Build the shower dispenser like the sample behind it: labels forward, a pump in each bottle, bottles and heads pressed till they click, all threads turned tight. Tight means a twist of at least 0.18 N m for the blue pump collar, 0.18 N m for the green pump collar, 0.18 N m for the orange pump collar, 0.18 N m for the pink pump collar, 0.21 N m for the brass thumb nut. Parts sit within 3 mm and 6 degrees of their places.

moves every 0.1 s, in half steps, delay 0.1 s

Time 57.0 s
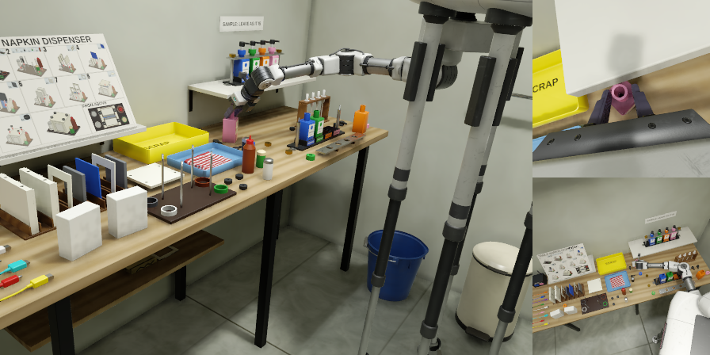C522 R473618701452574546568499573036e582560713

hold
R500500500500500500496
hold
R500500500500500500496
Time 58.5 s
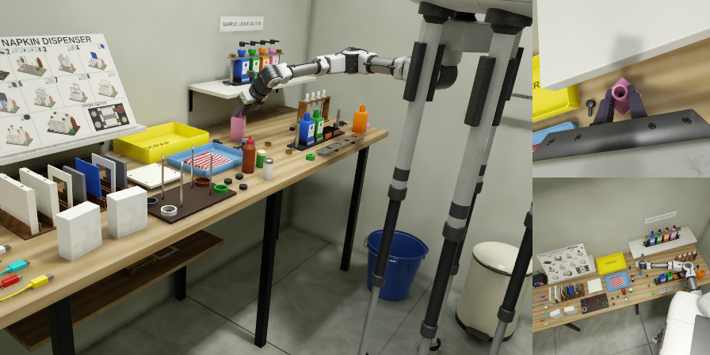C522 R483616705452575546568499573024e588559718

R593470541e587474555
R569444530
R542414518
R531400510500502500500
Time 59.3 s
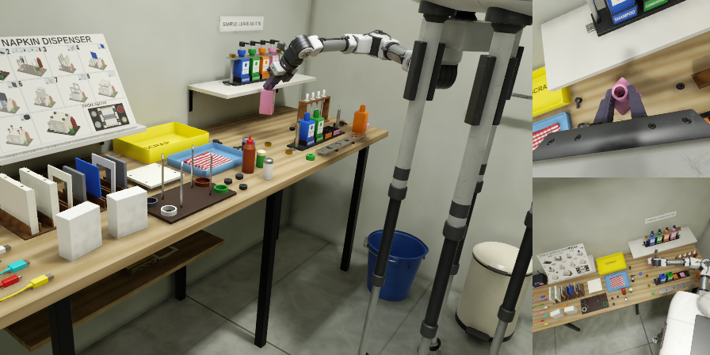C522 R510590715454575548572500569024e613543732

R602478534498520500500
R604482533498518498500
R606482533500518498500e585484510
R606482535500520500500e592482507
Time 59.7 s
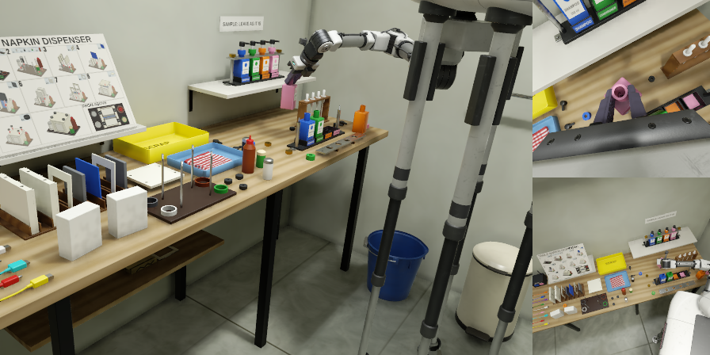C522 R532585722461576552580500560024e631540736

R606482535500520500500
R606482533500518500500
R606482533502518500500
R606482535502520500500
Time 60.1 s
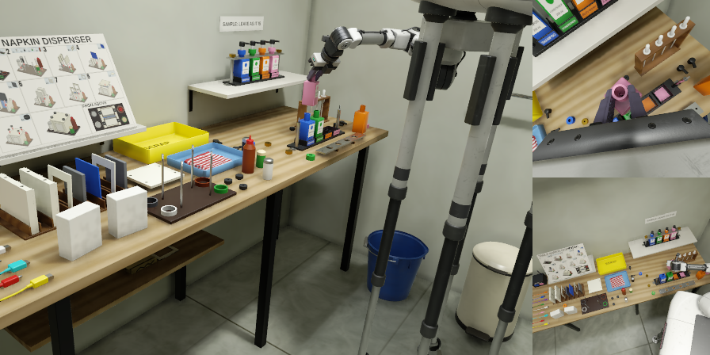C522 R557581730469576558588500547024e656538736

R604486535502520500500
R603504532502518500500e598506475
R595528529502516500500e593514473
R570560522502512500500
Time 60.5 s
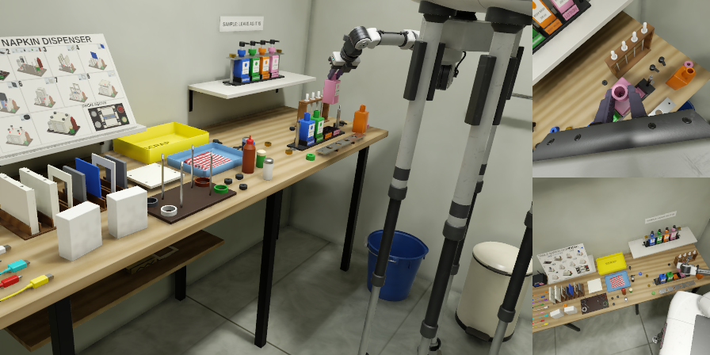C522 R576581736476575562593500536024e672538733

R540586514502508500500
R517596506
R506590503500502500500
R500568498
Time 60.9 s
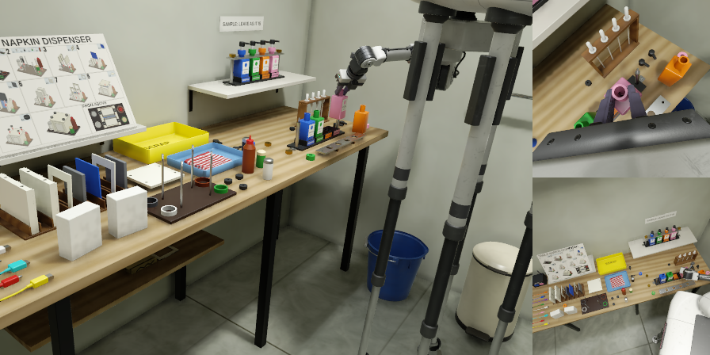C522 R584599739479574564595500532024e681546731

R500544498
R500520498
hold
hold
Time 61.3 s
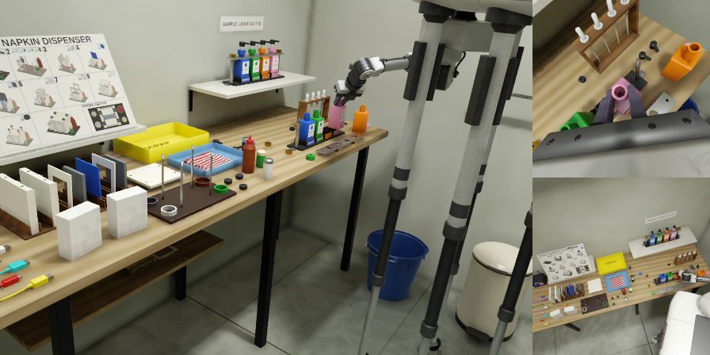C522 R584607738479574564595500531024e680552731

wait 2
R496500512
R490502525
R485504532
R485504532
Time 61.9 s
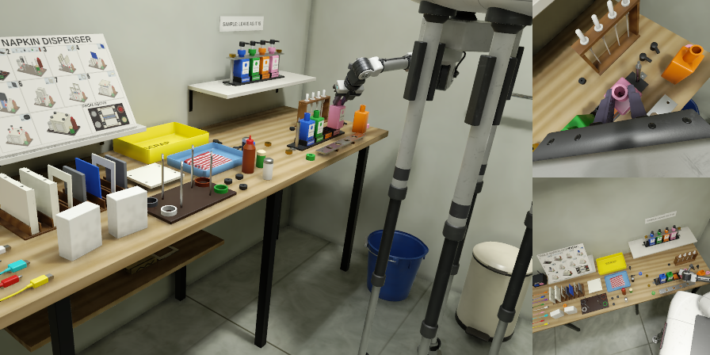C522 R583607742479574564595500531024e680552731

R488506527
R491510519
R495516509
R499516504
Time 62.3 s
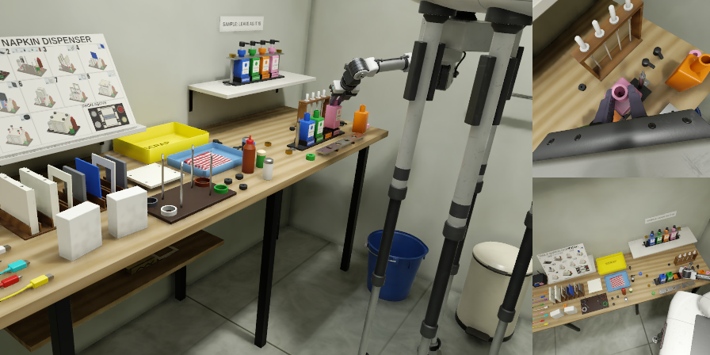C522 R580610747479574564595500531024e679553732

R502510500
hold
R500498498
hold
